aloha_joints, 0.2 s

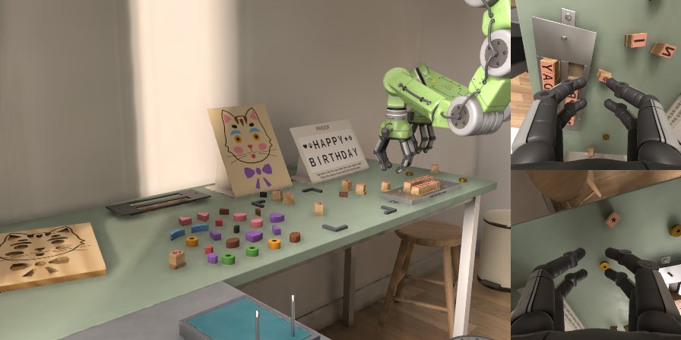R joints 13 -8 30 89 122 145 -50, 444 -278 849, 0 0 -100, -94 34 0, 28, tips 19 -22 147, 18 22 146, -18 22 146, -18 -22 146. L joints -27 -23 44 87 135 132 -17, 382 26 843, 3 -8 -100, 100 5 2, 28, tips 19 22 146, 18 -22 147, -18 -22 147, -18 22 146. Torso joints 745. Base. Camera -296 1433 1170, 65 -73 -22, -75 -66 0
[-0.474, -0.396, 0.765, 1.522, 2.358, 2.305, -0.302, 0.22, 0.019, 0.022, 0.146, 0.018, -0.022, 0.147, -0.018, -0.022, 0.147, -0.018, 0.022, 0.146, 0.219, -0.137, 0.526, 1.558, 2.133, 2.536, -0.881, 0.22, 0.019, -0.022, 0.147, 0.018, 0.022, 0.146, -0.018, 0.022, 0.146, -0.018, -0.022, 0.146, 0.745, 0.000, 0.000, 0.000]

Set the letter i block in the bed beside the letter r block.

[-0.329, -0.283, 0.737, 1.401, 2.365, 2.289, -0.357, 0.22, 0.019, 0.022, 0.146, 0.018, -0.022, 0.147, -0.018, -0.022, 0.147, -0.018, 0.021, 0.146, 0.219, -0.138, 0.527, 1.559, 2.131, 2.538, -0.882, 0.22, 0.019, -0.022, 0.147, 0.018, 0.022, 0.146, -0.018, 0.021, 0.146, -0.018, -0.022, 0.146, 0.745, 0.000, 0.000, 0.000]
